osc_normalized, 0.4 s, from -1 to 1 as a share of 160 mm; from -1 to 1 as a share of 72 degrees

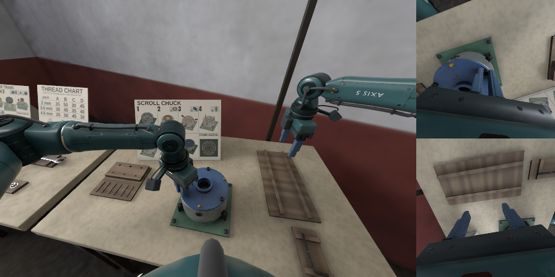R 508 -272 201, 0 0 -100, -100 4 0, 71. L 374 91 123, -1 0 -100, 62 78 -1, 12. Base. Camera 116 2 523, 80 2 -60, 2 -100 0

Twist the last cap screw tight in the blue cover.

[0.000, 0.000, 0.000, 0.000, 0.000, 0.000, -0.30, 0.000, 0.000, 0.000, -0.001, -0.003, -0.090, 0.50, 0.000, 0.000, 0.000]
